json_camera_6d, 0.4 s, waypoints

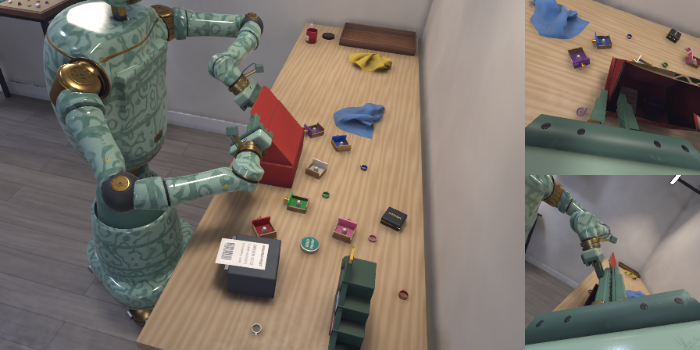R -21 -154 1183, 10 -74 67, 74 -39 -55, 2. L 19 -193 1383, 68 66 33, -21 60 -77, 19. Base. Camera 854, 4 -77 -64
{"right": {"position": [-0.021, -0.154, 1.183], "rotation": [-0.667, -0.545, -0.508, 0.739, -0.394, -0.547], "gripper": 0.002}, "left": {"position": [0.019, -0.193, 1.383], "rotation": [0.703, -0.454, -0.548, -0.211, 0.603, -0.770], "gripper": 0.019}, "base": [0.000, 0.000, 0.000]}

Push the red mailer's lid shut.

{"right": {"position": [-0.021, -0.153, 1.183], "rotation": [-0.667, -0.544, -0.509, 0.739, -0.398, -0.543], "gripper": 0.000}, "left": {"position": [0.005, -0.235, 1.386], "rotation": [0.701, -0.458, -0.547, -0.210, 0.600, -0.772], "gripper": 0.022}, "base": [0.000, 0.000, 0.000]}
